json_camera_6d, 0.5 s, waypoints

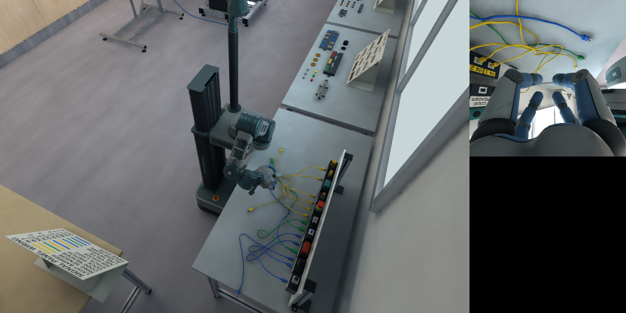R 204 98 1444, 57 -2 82, -13 -99 7, 34, tips 0 -26 158, 26 0 158, 0 26 157, -26 0 157. Base. Camera 1385, -1 -59 -81
{"arm": {"position": [0.204, 0.098, 1.444], "rotation": [-0.813, 0.149, 0.563, -0.131, -0.989, 0.071], "gripper": 0.034, "thumb": [0.000, -0.026, 0.158], "index": [0.026, 0.000, 0.158], "middle": [0.000, 0.026, 0.157], "ring": [-0.026, 0.000, 0.157]}, "base": [0.000, 0.000, 0.000]}

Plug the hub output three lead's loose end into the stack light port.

{"arm": {"position": [0.181, 0.079, 1.491], "rotation": [-0.805, 0.547, 0.230, -0.563, -0.826, -0.007], "gripper": 0.034, "thumb": [0.000, -0.027, 0.158], "index": [0.027, 0.000, 0.157], "middle": [0.000, 0.027, 0.158], "ring": [-0.027, 0.000, 0.157]}, "base": [0.000, 0.000, 0.000]}
